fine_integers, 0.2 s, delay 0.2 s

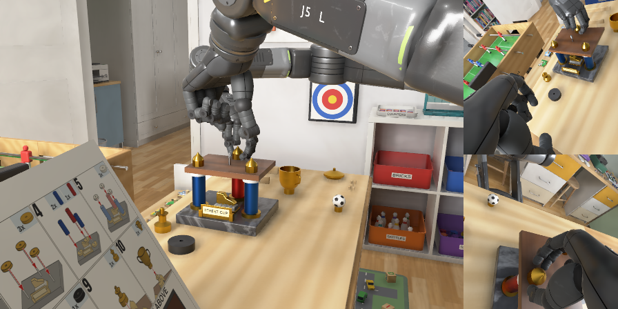R 537 -342 885, 0 0 -100, -64 77 0, 30, tips 15 24 124, 24 69 125, 6 69 125, -9 40 66, -21 39 60. L 569 25 1000, -12 -7 -99, -49 87 0, 28, tips 16 -17 107, 16 -76 108, 6 -44 74, -10 -40 66, -21 -39 60. Base. Camera 596 604 1125, -4 -97 -25, -100 5 0
53747,-34181,88503,10730,-29512,-46,2954,1451,2431,12381,2382,6907,12507,650,6862,12479,-945,4027,6560,-2095,3872,5980,56852,2500,100024,7598,-29061,581,2757,1595,-1724,10696,1609,-7606,10781,626,-4357,7393,-968,-3987,6614,-2113,-3878,5954,0,0,0

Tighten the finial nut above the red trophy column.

53895,-34191,88432,10413,-29683,127,2274,1451,3031,12381,2382,6557,12507,650,6462,12479,-945,4021,6516,-2074,3864,5983,56896,2521,99993,7601,-29060,582,2750,1593,-1743,10698,1599,-7594,10779,628,-4358,7403,-973,-3982,6605,-2090,-3874,5958,2,2,4
